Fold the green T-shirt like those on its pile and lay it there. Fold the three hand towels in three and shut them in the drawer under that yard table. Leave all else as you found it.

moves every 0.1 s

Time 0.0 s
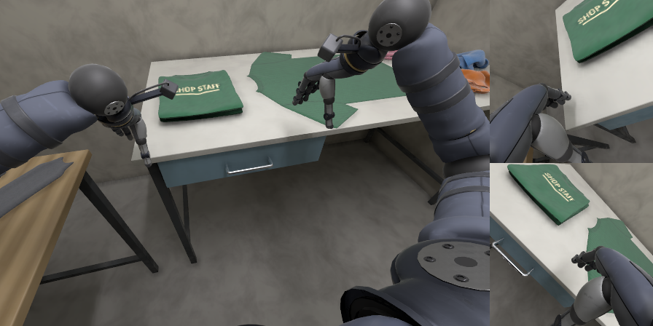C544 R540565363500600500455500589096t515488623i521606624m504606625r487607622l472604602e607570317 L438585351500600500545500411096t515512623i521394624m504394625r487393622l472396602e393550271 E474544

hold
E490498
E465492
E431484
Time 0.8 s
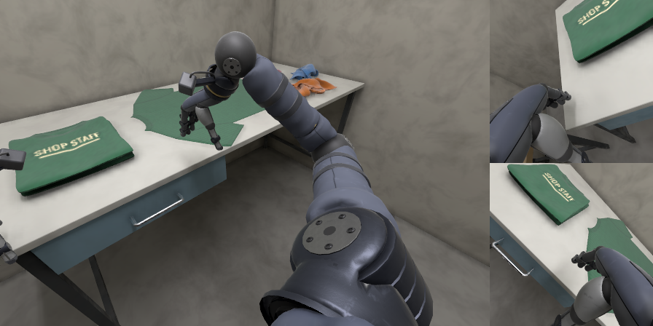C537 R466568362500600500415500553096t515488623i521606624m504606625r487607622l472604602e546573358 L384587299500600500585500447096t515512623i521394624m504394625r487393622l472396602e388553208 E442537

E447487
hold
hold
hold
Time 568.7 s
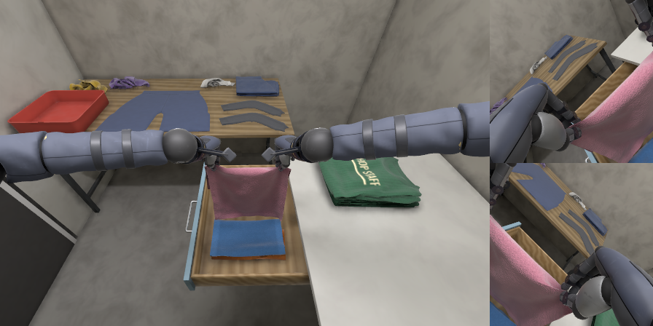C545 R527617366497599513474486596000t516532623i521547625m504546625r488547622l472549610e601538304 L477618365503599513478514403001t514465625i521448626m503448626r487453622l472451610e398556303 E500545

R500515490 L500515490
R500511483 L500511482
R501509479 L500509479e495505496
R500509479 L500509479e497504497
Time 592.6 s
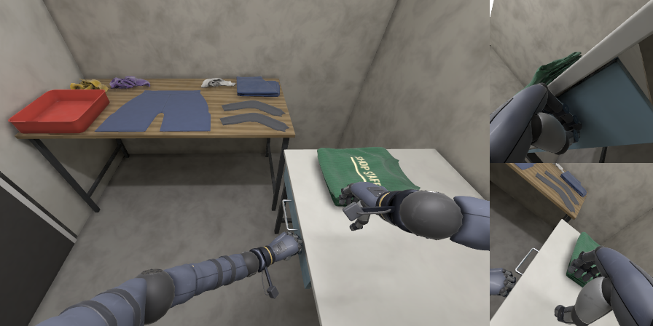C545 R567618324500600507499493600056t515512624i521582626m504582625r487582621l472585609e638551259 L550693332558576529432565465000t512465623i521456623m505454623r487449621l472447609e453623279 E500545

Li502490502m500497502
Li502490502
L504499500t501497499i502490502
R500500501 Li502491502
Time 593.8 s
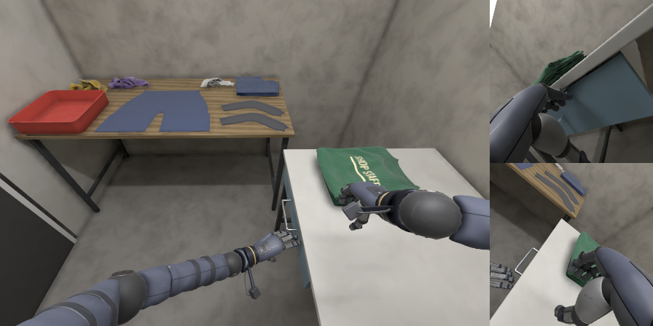C545 R567618324500600507499493600056t515512624i521582626m504582625r487582621l472585609e637551259 L535692330557577529431564466096t514513622i523392623m504396626r488399623l471402606e436623278 E500545

L466494496499497501500t501500500i498497498
L465491496499496501500t501500500i499505502
R499499500 L466489496499496502500i501507503r500499499
L468488495499496502500
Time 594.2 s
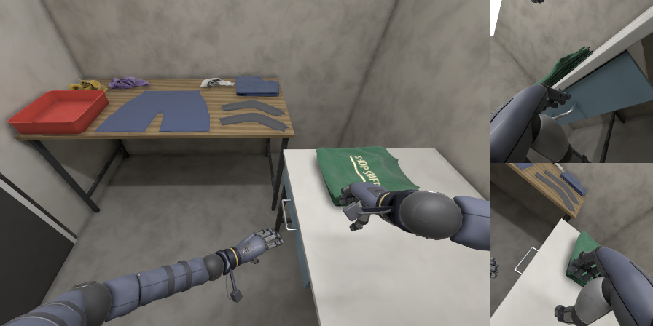C545 R567618324500600507499493600056t515512624i521582626m504582625r487582621l472585609e637551259 L520688329554579531431562461096t515514622i521394624m504394626r488394622l472397603e420623272 E500545

L470486495499496501500t500499501
L470485494499496501500i500499500
L470484494499496502500
L471483495499496502500
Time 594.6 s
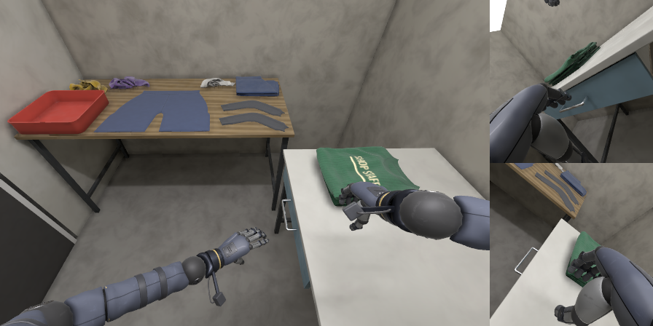C545 R567618324500600507499493600056t515512624i521582626m504582625r487582621l472585609e637551259 L506682326549581533432559456096t515513623i522395625m504394626r488393621l472397603e407621262 E500545

L471483495499496501500
L472483495498496502500
L472483496498495502500
L471482496498494502500
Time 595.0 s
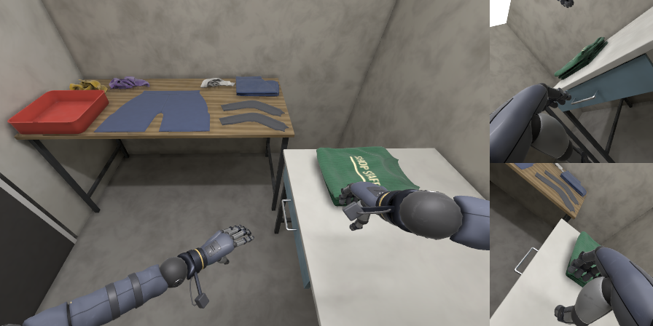C545 R567618324500600507499493600056t515512625i521582626m504582625r487582621l472585609e637551259 L493674324545583534434556450096t515512623i522395624m504394626r488393621l472397603e397618252 E500545

L471482496497494503500
L472481496497494503500
L473481496497494502500
L473481497497494502500
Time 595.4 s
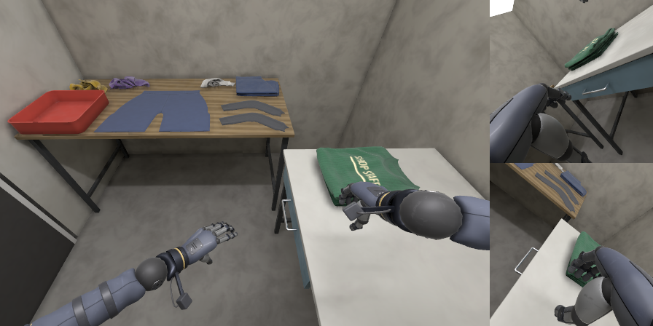C545 R567618324500600507499493600056t515512625i521582626m504582625r487582621l472585609e637551259 L480666322538586534437551442096t515512623i522395624m504394626r488393621l472397603e390615241 E500545

L473480497497493503500
L474479496497493503500e492493475
L474479496498494503500e491491479
L474478497498494503500e490488483
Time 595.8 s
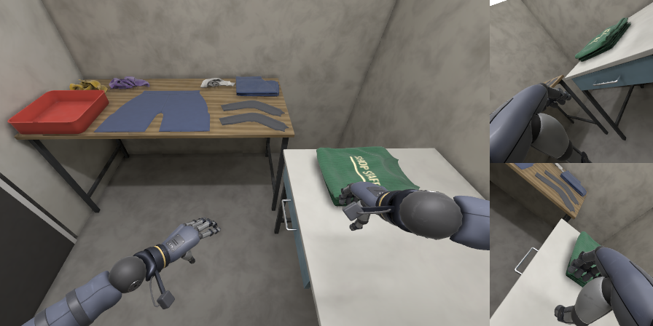C545 R567618324500600507499493600056t515512625i521582626m504582625r487582621l472585609e637551259 L468656321531589534441546433096t515512623i522395624m504394626r488393621l472397603e385611231 E500545

L474478498497494502500e489486485
L475477497497494502500e489485488
L476477497497494503500
L476476497497494503500
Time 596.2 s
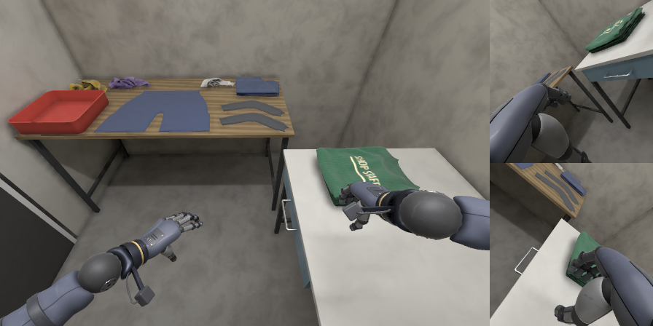C545 R567618324500600507499493600056t515512625i521582626m504582625r487582621l472585609e637551259 L457646319525591532446541426096t515512623i522395624m504394626r488393621l472397603e380604225 E500545

L476476498497494503500
L478478498497494502500
L481479498498495502500
L485483499498496502500
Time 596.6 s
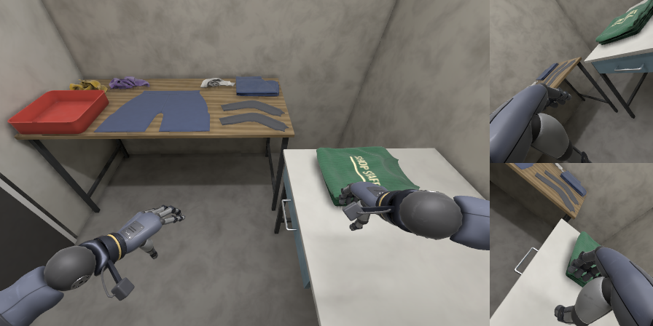C545 R567618324500600507499493600056t515512624i521582626m504582625r487582621l472585609e637551259 L447636318519593530452536420096t515512623i522395624m504394626r488393621l472397603e375595223 E500545

L489488499499497502500
L494493499499498501500
hold
hold
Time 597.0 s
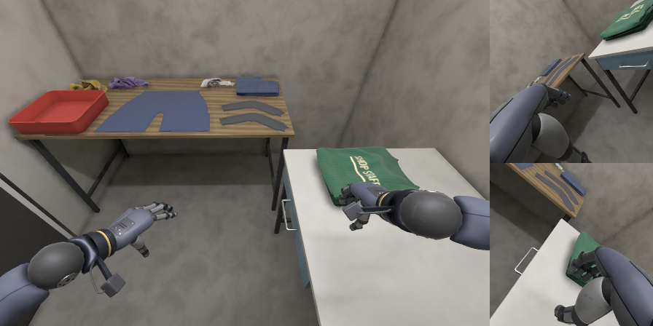C545 R567618324500600507499493600056t515512625i521582626m504582625r487582621l472585609e637551259 L443633317516594529454534418096t515512623i522395624m504394626r488393621l472397603e373592222 E500545

hold
hold
hold
hold
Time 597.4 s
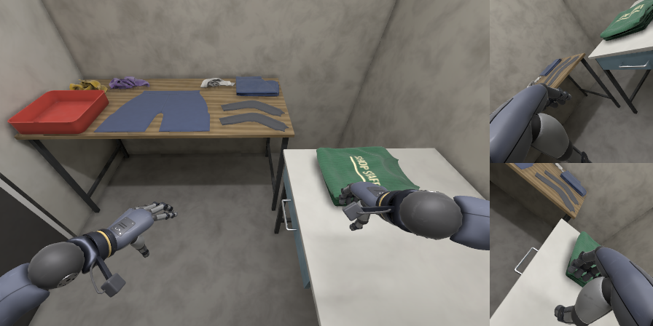C545 R567618324500600507499493600056t515512624i521582626m504582625r487582621l472585609e637551259 L444633317517594529454534418096t515512623i522395624m504394626r488393621l472397603e373592222 E500545

hold
hold
hold
hold
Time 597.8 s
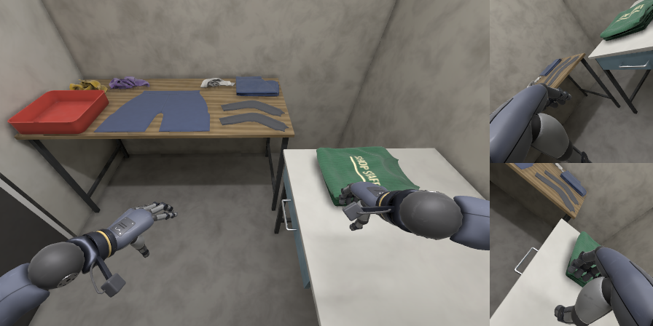C545 R567618324500600507499493600056t515512624i521582626m504582625r487582621l472585609e637551259 L444633317517594529454534418096t515512623i522395624m504394626r488393621l472397603e373592222 E500545

done
